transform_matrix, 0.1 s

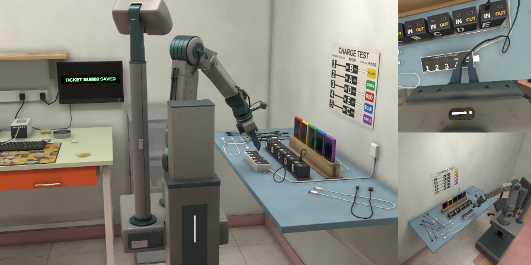R 277 -345 115, 5 -43 -90, -100 5 -8, 15. Base. Camera -1577 242 670, 95 -18 -25, -18 -98 0
matrix: -0.078 -0.996 0.051 0.277 -0.900 0.049 -0.433 -0.345 0.429 -0.080 -0.900 0.115; gripper: 0.015
base: 0.000 0.000 0.000

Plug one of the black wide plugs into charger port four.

matrix: -0.024 -1.000 -0.002 0.306 -0.835 0.021 -0.550 -0.350 0.550 -0.011 -0.835 0.100; gripper: 0.000
